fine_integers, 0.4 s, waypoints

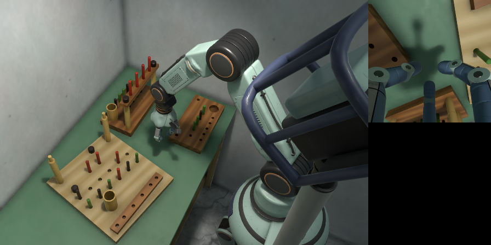R 435 -108 134, 0 0 -100, 86 51 0, 28, tips 0 -22 146, 19 11 146, -19 11 146. Camera 98 601 1207, 21 -58 -78, -90 -42 7
43529,-10785,13410,15574,27270,1,2777,0,-2167,14606,1893,1127,14635,-1915,1073,14638

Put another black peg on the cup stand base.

50363,2594,13687,15681,27210,-5,2776,0,-2177,14605,1963,1120,14650,-1965,1130,14646
